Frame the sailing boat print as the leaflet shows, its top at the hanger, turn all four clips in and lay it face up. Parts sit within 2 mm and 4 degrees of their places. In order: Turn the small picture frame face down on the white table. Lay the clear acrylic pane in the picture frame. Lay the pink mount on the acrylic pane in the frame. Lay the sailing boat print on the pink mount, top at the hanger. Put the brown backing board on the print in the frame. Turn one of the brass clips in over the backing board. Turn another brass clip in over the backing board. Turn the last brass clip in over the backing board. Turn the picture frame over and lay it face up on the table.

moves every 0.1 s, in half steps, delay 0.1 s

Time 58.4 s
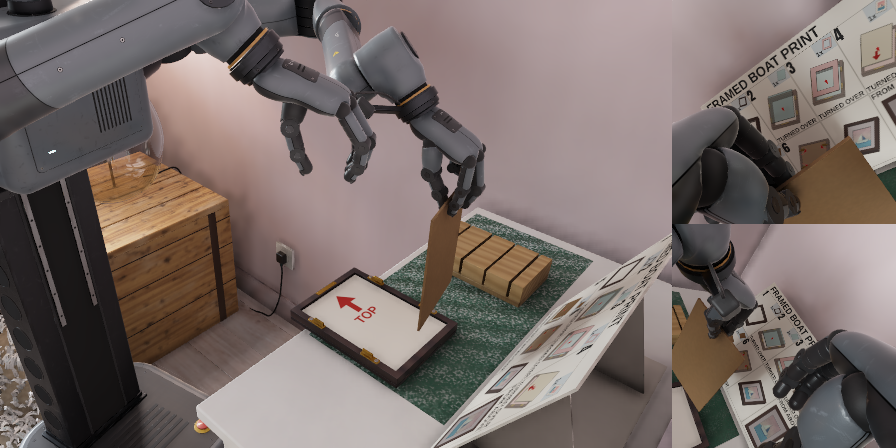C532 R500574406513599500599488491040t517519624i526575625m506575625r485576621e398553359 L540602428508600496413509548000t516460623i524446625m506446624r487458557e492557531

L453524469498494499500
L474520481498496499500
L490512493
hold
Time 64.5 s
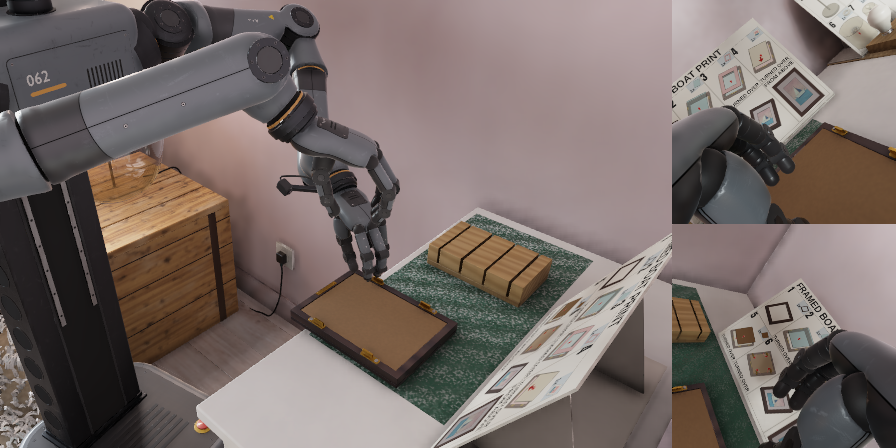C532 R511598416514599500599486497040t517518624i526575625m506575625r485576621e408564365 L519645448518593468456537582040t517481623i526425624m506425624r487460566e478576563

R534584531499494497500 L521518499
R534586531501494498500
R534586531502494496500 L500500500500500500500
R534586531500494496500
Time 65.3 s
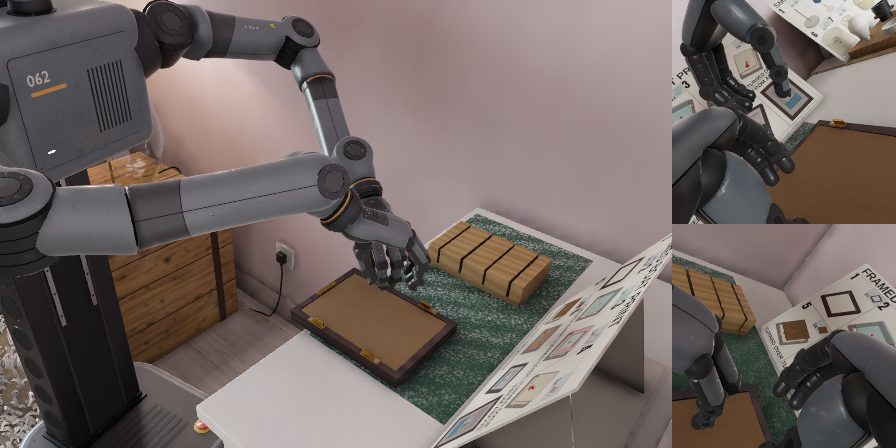C532 R525634429516599501599484506040t517518624i526575625m506575625r485576621e419580377 L523648448515593466463537585040t517481623i526425624m506425624r487460566e478580562

R521568516501496498500 L498500499
R513548510
R505524504
hold
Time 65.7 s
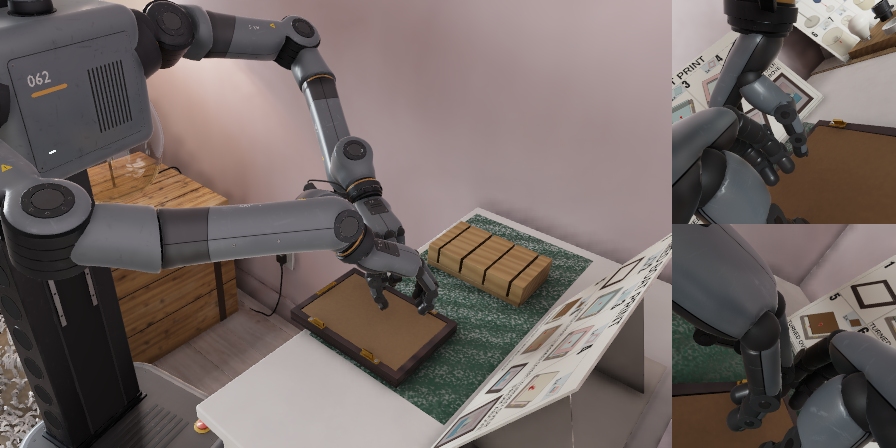C532 R530649433516599502598483509040t517518624i526575625m506575625r485576621e423587385 L523648448515593466463537585040t517481623i526425624m506425624r487460566e478580562

hold
R500498500
hold
hold
R495518502 L499518502
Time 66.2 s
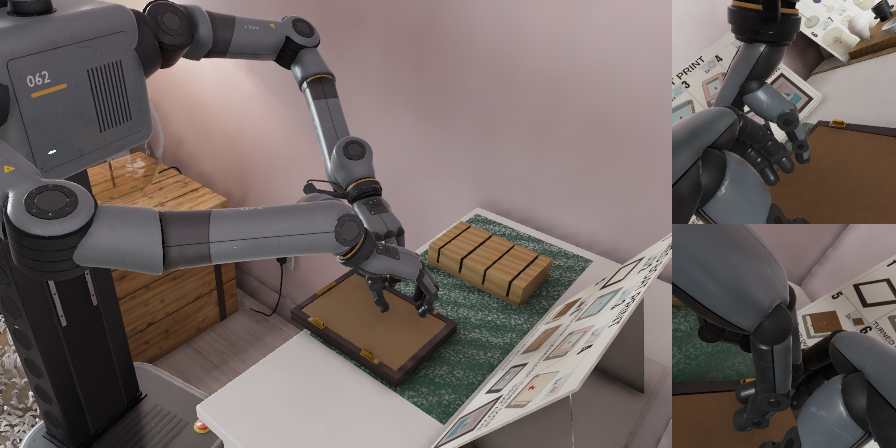C532 R530649433517599502598483509040t517518624i526575625m506575625r485576621e423587385 L523648448515593466463537585040t517481623i526425624m506425624r487460566e478580562

R491534505501500498500 L501534503
R494536504 L501536503
R497528501 L500528500
R498516499 L500514500
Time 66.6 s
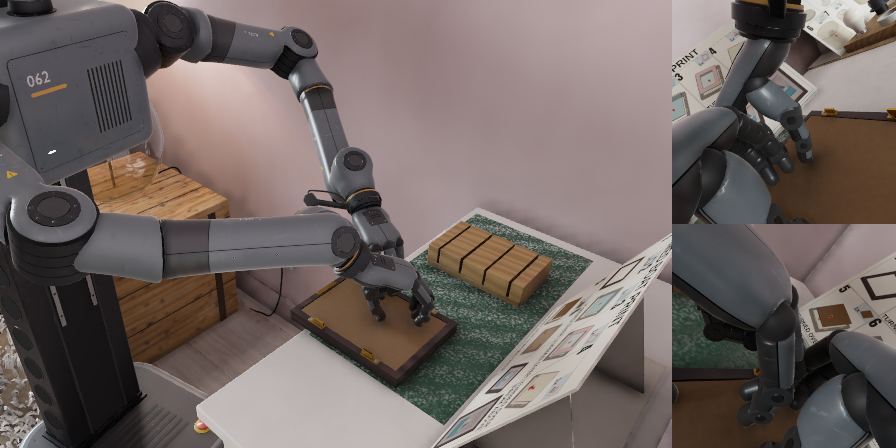C532 R529655434518598502598482509040t517519624i526575625m506575625r485576621e422590386 L523654449516593466463537585038t517479623i526425624m506425624r487460566e476586561

L500512500499500502500t500502501
Lt500504501
Lt500505501
R503514499t501497500 L503508499t500506501
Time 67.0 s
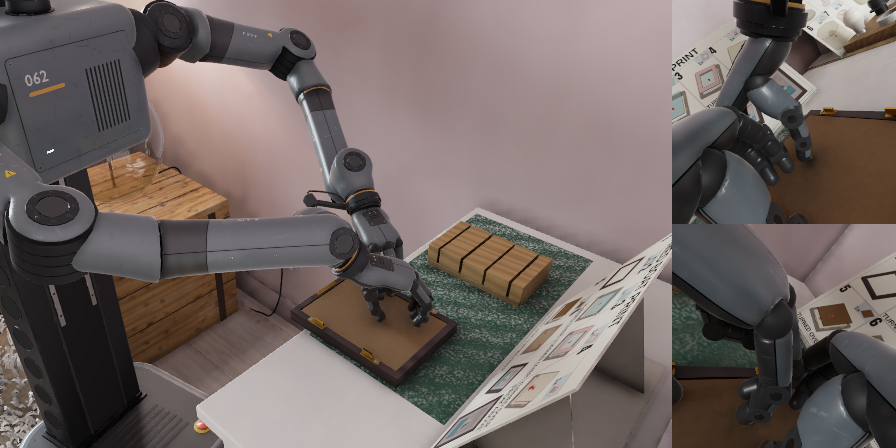C532 R529655434517598502598482509038t516520623i526575625m506575625r485576621e422590386 L522654449515593466463537585036t517478623i526425624m506425624r487460566e476586561

R503518499498500499500 L505488503t500507501
R503522499 L511468510
R503528499t501497501 L526472530t500503500
R504532497 L537494548t500499500
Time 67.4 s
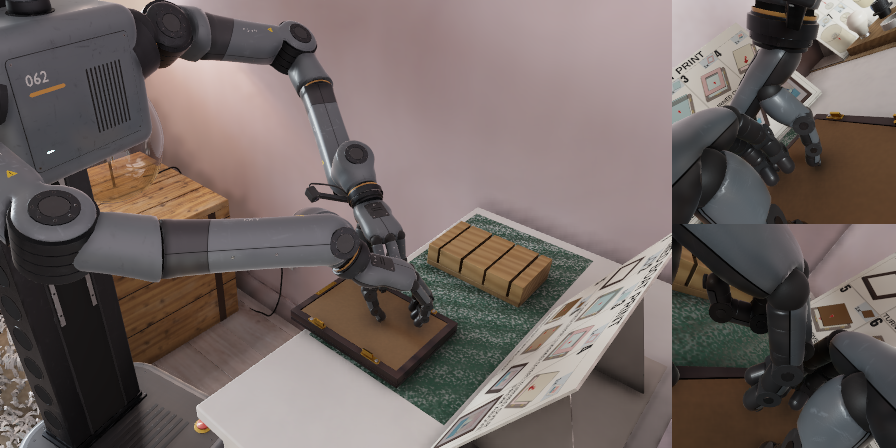C532 R529655434517598502598482509039t517519623i526575625m506575625r485576621e423590387 L524649450515593466463537585042t517484624i526425624m506425624r487460566e476583562

L531516537t500498500
Rt501496502 L518526513t500498500
L508520493500500500500
L504508482t500499500
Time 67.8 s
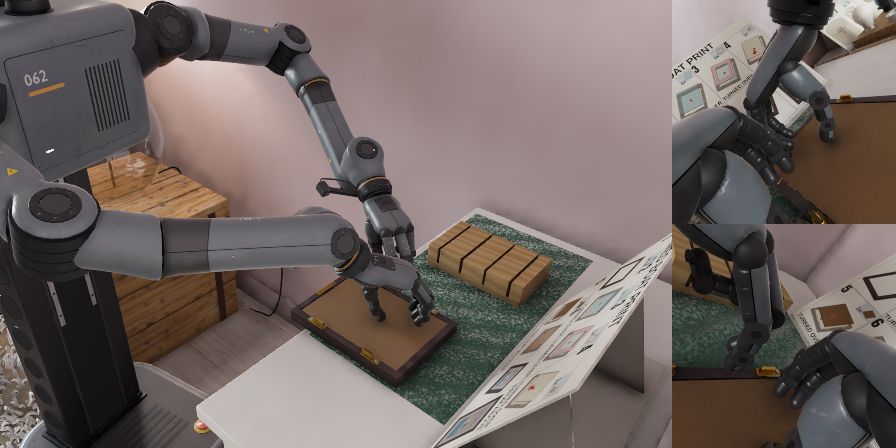C532 R529655434517599502598483509039t516519623i526575625m506575625r485576621e423590387 L528652456515593465463538585041t517482624i526425624m506425624r487460566e474585565

L501504478
R502534496t502496501 L497504479
L491508481
L487510481
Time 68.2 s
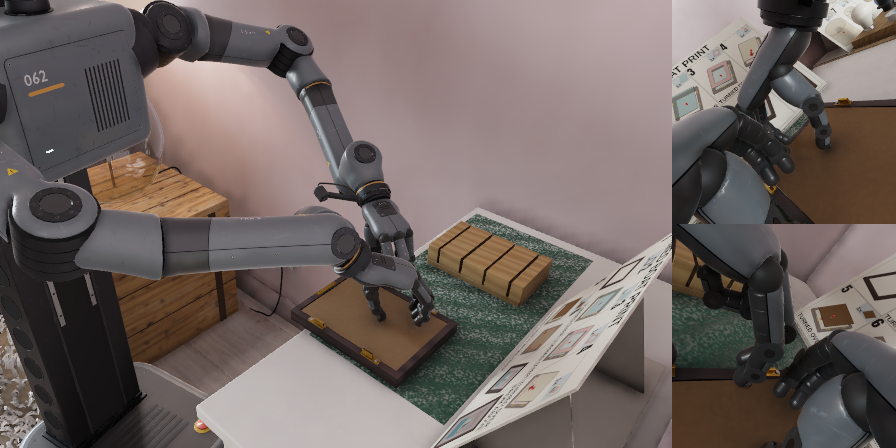C532 R529655434517599502598483509039t516519624i526575625m506575625r485576621e423590387 L527652453516593466463538585043t514484624i526425624m506425624r487460566e475585563

Rt503495501 L482512483t505496500
L477512487
Rt504495501 L477512492t507497500
L478510496t508499500
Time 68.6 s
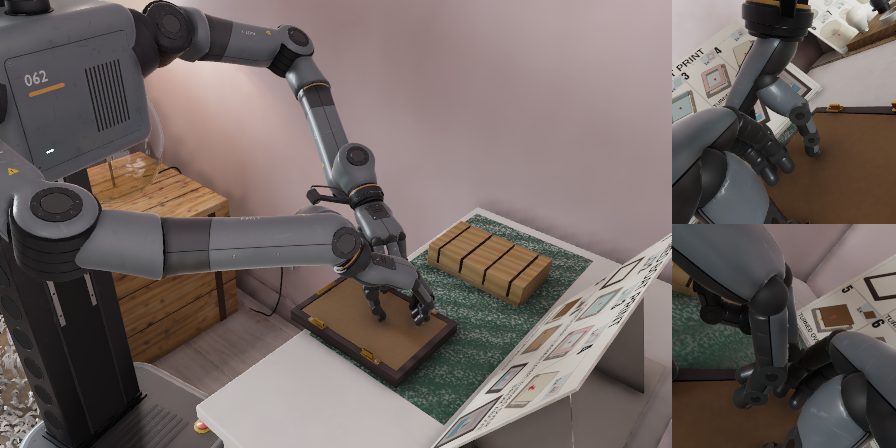C532 R529655434517599502598483510039t515519624i526575625m506575625r485576621e423590387 L524653452516593466464537585038t513480623i526425624m506425624r487460566e475585563

L479508503t508501501
Rt504496501 L483506508t507504501
L490506507t506506501
Rt503495501 L496506503t504509501
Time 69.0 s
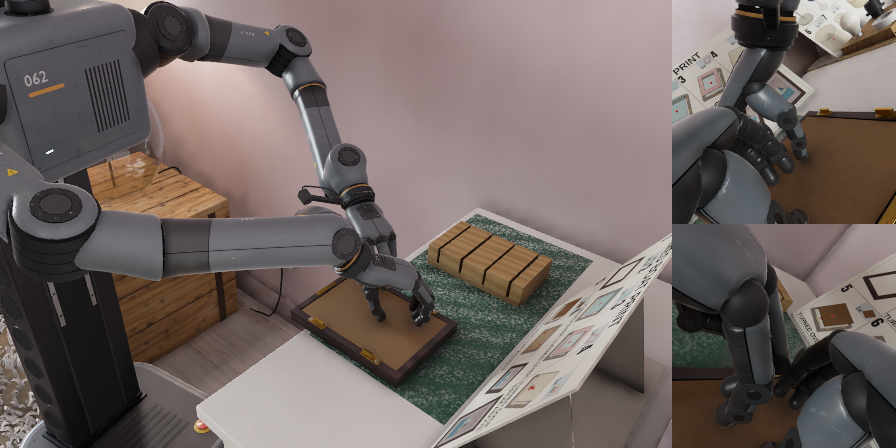C532 R529655434517599502598483509039t517519624i526575625m506575625r485576621e423590387 L520653452516593466464538585032t518474622i526425624m506425624r487460566e474586565

Lt504511502
R501534498 L496506503t504512502
Lt503513502
R501534498499500497500 Lt503514501
R501530498 L496506503t503516501
R499506497 L504502497t503517501
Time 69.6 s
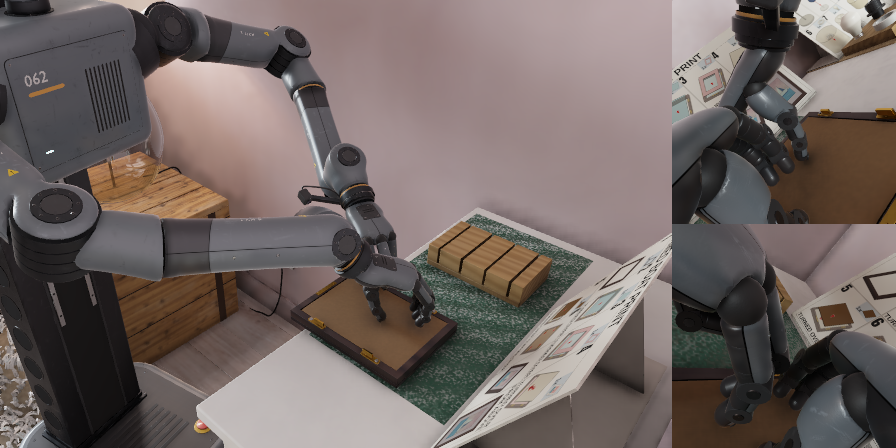C532 R529655434516599502598483510040t517518624i526575625m506575625r485576621e423590387 L520653452516592465464538585033t518475623i526425624m506425624r487460566e473586565

R495482496 L516494490t503518501
R482478478 L534486483t501515500
R465486462t498502499e465500453 L550478477t499508500
R471512467t497504499 L568484468t497494500
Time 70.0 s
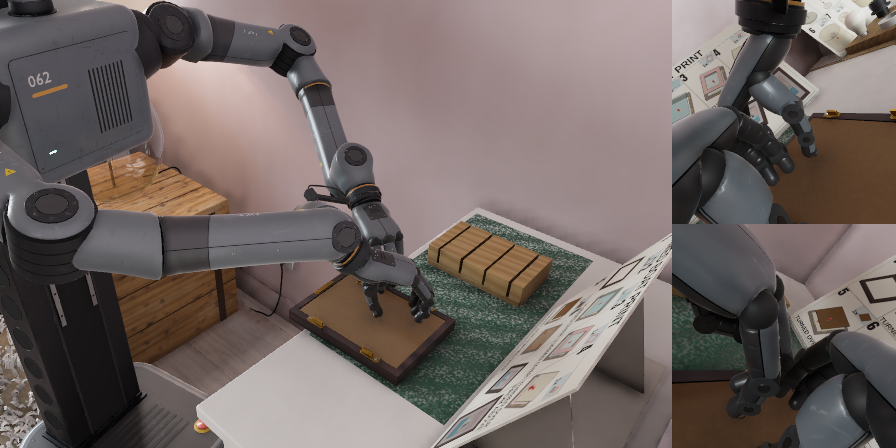C532 R527652431517598501598483510044t520514625i526575625m506575625r485576621e419589381 L526651450515593465463538585051t521492624i526425624m506425624r487460566e478583561

R490528484 L583494459t497489500
R502538496 L592502459
R504534502 L587504466
R500536500 L559516477t499497500
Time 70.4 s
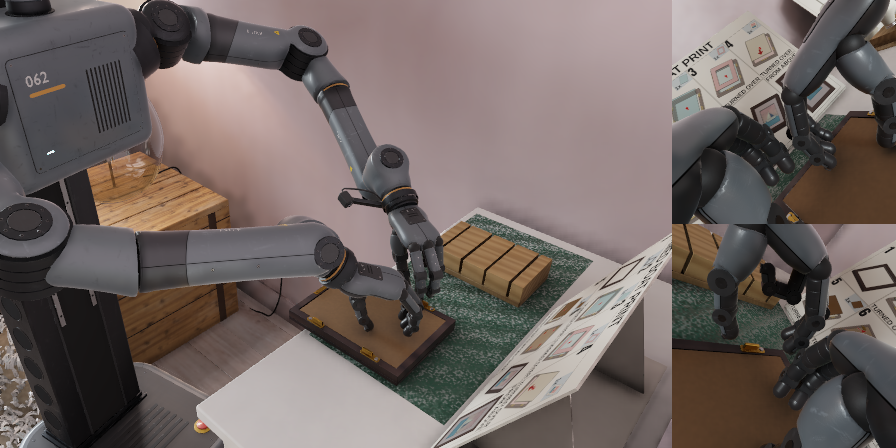C532 R524655428518598502598482510041t516517623i526575625m506575625r485576621e418590380 L541649442515593465463538585043t518484624i526425624m506425624r487460566e484583550

L532528488
Rt502501501 L507526494
R505534498 L493512497
L486506493
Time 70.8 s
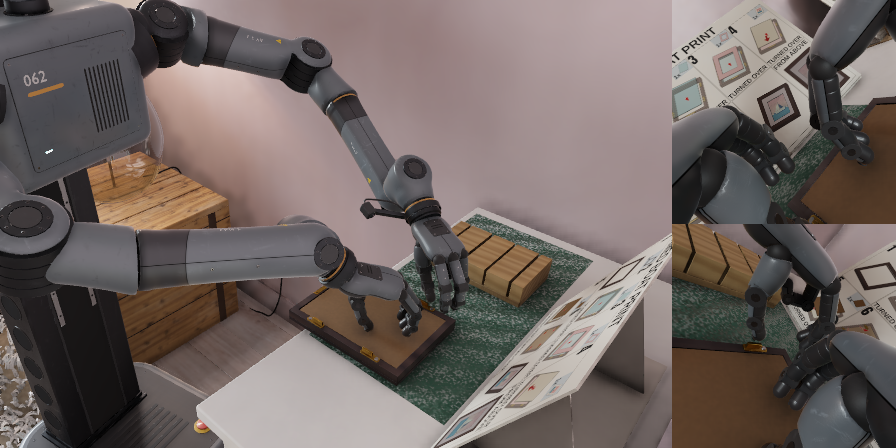C532 R524655428517599502598483510040t515519623i526575625m506575625r485576621e418590381 L548652439515593465463538585040t517481624i526425624m506425624r487460566e486586543

Rt503501501 L486506487
L489508481
L489512477t504500500
Rt504501502 L490516473t506499500
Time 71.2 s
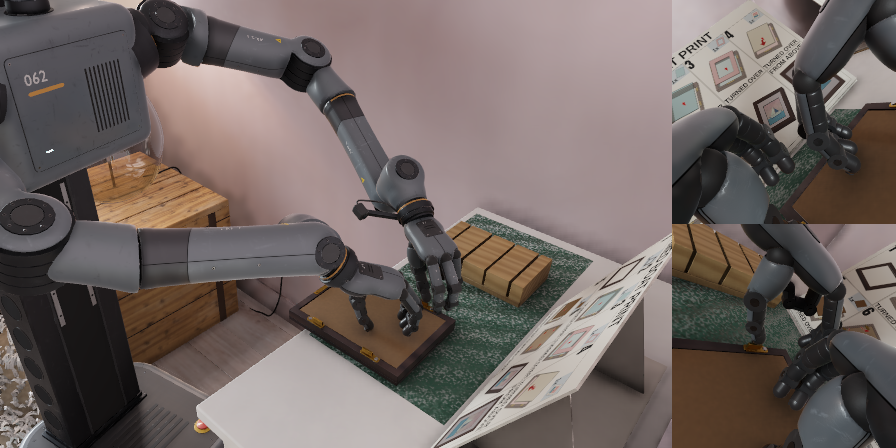C532 R524655428517599502598483510040t515518623i526575625m506575625r485576621e419590381 L545651438516593466463538585041t512482624i526425624m506425624r487460566e486586544

Rt505501502 L491518472t508498500
L498518471t509497500
R504534495t506501501 L504518469t510497500
L508520473t509497500
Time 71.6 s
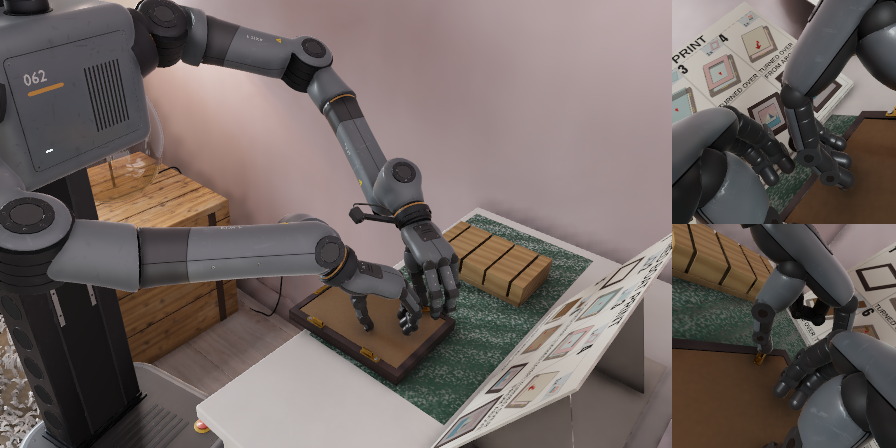C532 R524655428517599501598483510039t515519624i526575625m506575625r485576621e419590381 L544651434516593466463538585042t513483623i526425624m506425624r487460566e487586541

L510522474t509494500
R505536498501502498500t506500500 L508522477t509491500
Lt509487500
Rt506499500 Lt508484500
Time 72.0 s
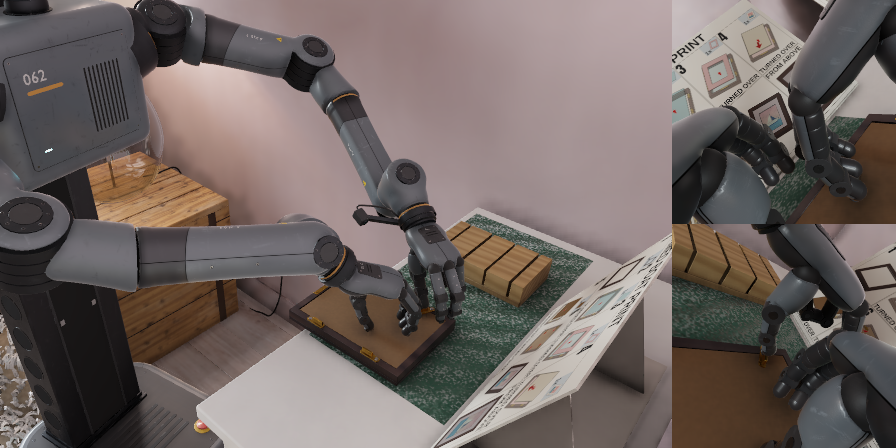C532 R523655428517599501598483510038t516520624i526575625m506575625r485576621e418590381 L545650431516593467463536585050t517491623i526425624m506425624r487460566e488584537

Lt507482500
Rt507499501 Lt507481500
Rt507498501 Lt507479499
Lt507478498
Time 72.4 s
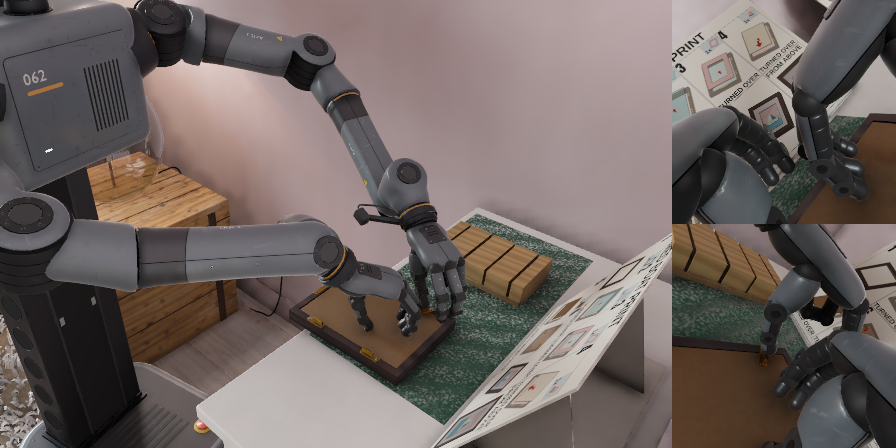C532 R523655428517599501598483510038t516520623i526575625m506575625r485576621e418590381 L545650432516593468462536585048t517490624i526425624m506425624r487460566e488583537

R506534501 L501526483t507477498
Lt507476497
Rt507497501 Lt505479497
Lt500482497
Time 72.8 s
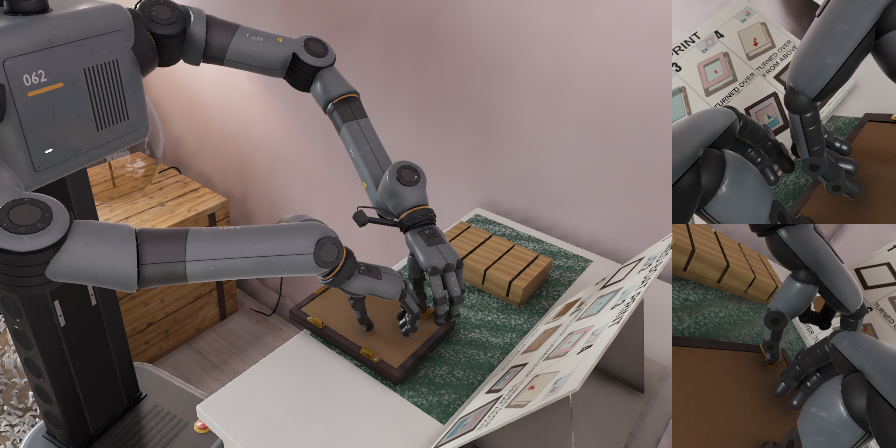C532 R523655428517599501598483509038t517520623i526575625m506575625r485576621e418590381 L545652431515593467463536586040t523482624i526425624m506425624r487460566e488585537

L506516487
R506526501 L505514489t498483497
R504498502501500498500t506496501 L497508501498498499500t497483497
R490472502 L486500511498496499500t497485497
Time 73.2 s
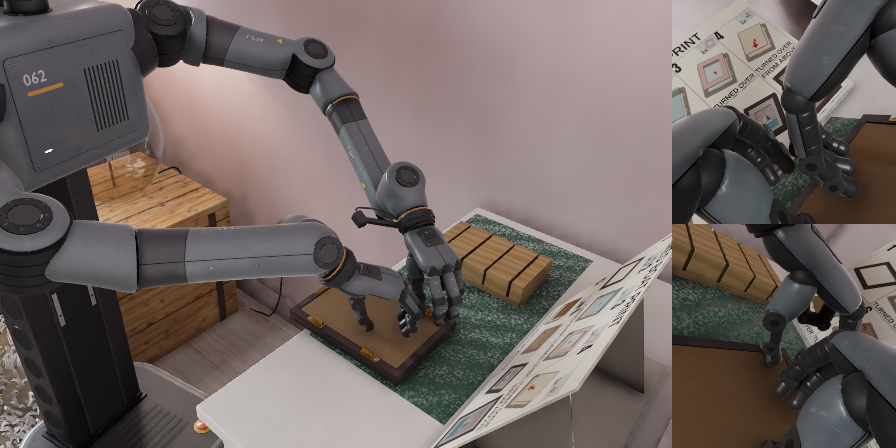C532 R524655428517599501598483509038t519520623i526575625m506575625r485576621e418590380 L544652431515593467463536585035t521477624i526425624m506425624r487460566e488585539

R452468499t501497501 L467484520t497493498
R411480502501498498500t495501500 L440474525t497504500
R394494501e434506447 L418482530498500499500t498513502
R405504500500498500500t496502499 L416500529t499515502e475498553
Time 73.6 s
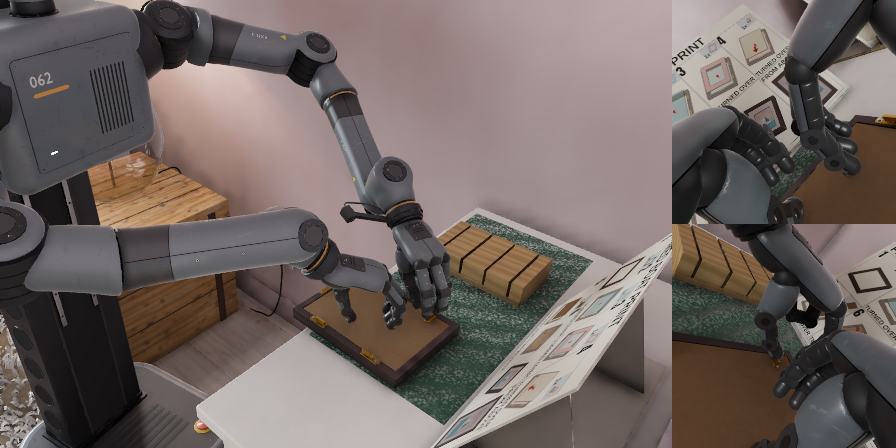C532 R511651428518598502598482510041t520517624i526575625m506575625r485576621e408588369 L535649435516593466462537584026t518468621i526425624m506425624r487460566e485582549

R438520500t498501499 L445522518e481512531
R473528501 L477536507t500506501e487530509
R502520501 L494542499e491536496
R516508503 L500536496
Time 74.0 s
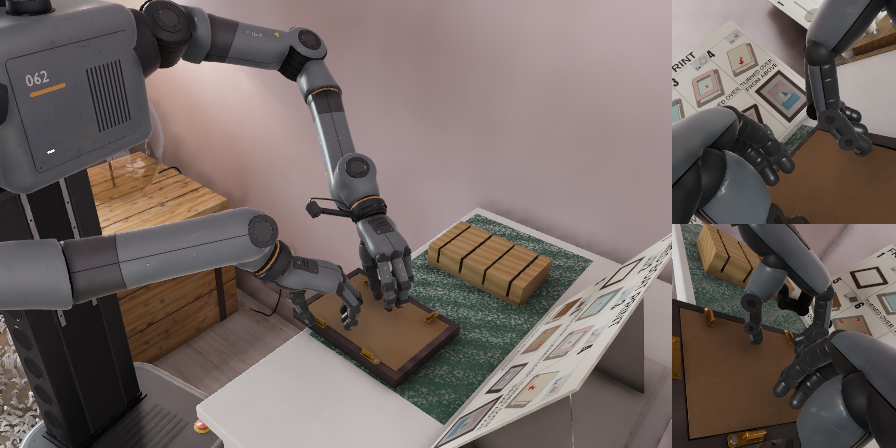C532 R500654428518598502598482511040t517518623i526575625m506575625r485576621e402590367 L525654439516593466461538584039t517480623i526425624m506425624r487460566e481586553

R519500507 L500532500
R520504509 L501528498t500506501
R520508514 Lt499509502
R517510517 Lt499511502
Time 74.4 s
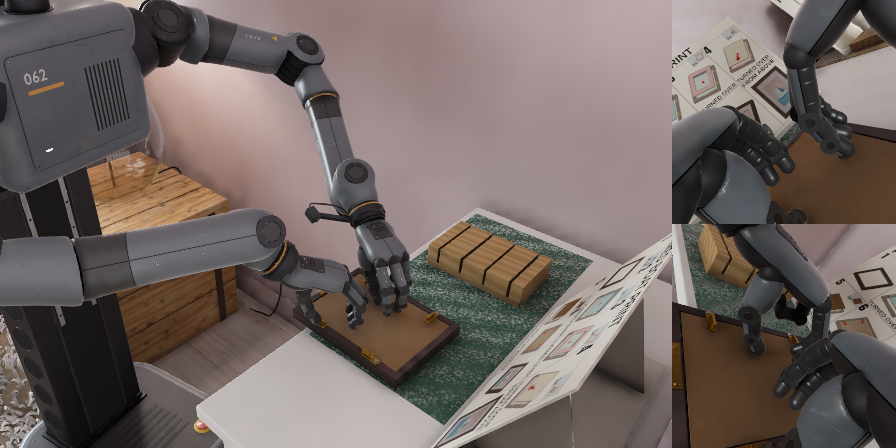C532 R503654430518598502598482511041t516517623i526575625m506575625r485576621e405590369 L525654439516593466461537584033t517474622i526425624m506425624r487460566e481586553

R511510519t502505500 Lt499512502
R510512522t505507501 Lt500513502
R505512527 Lt500514502
R501512527t509508501 Lt501514502
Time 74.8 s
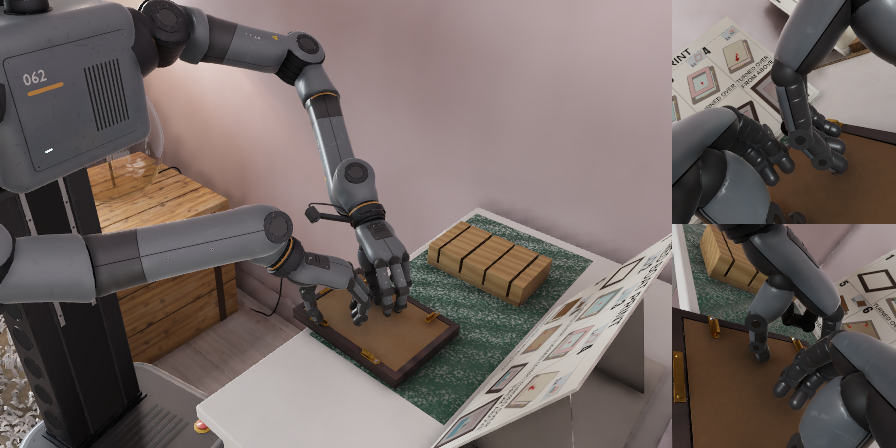C532 R504654432518598501598482511044t511514623i526575625m506575625r485576621e407591371 L525654438516593466462537584035t516476623i526425624m506425624r487460566e482586552

R495512524t510506501 Lt501515502
R491510524t511505500 L502528501
Rt512502500 Lt501516501
Rt512500501 Lt501517501
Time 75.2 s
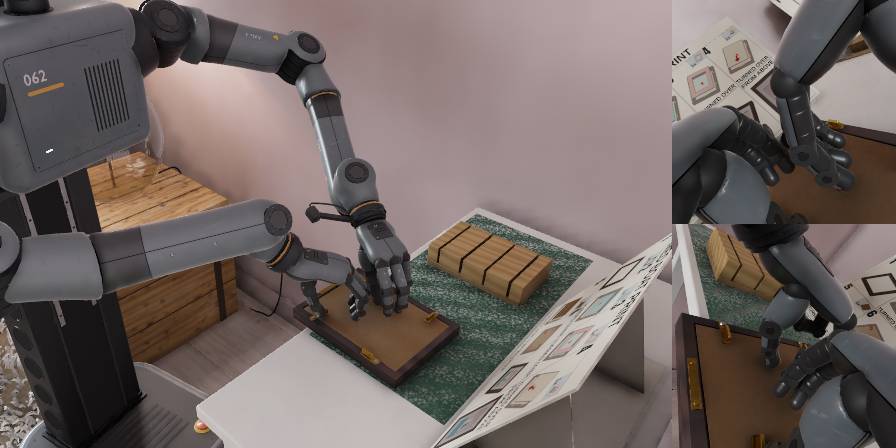C532 R503654435518598501598482511036t512523623i526575625m506575625r485576621e408592372 L525654438516593467462537585036t517477623i526425624m506425624r487460566e482585552

Rt513498501 L500530500
Rt513497501 Lt500517501
R503506512t514497501 Lt500518501
R515502505504508502500t514496501
